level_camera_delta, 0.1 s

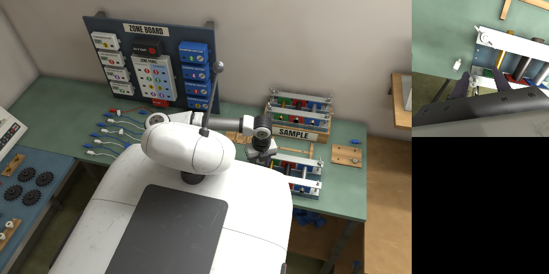R 125 1096 765, 0 100 0, 98 0 18, 50. Base. Camera 2034, -6 76 64, 100 8 0

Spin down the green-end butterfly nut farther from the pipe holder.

R526500496500504500499 B500500500
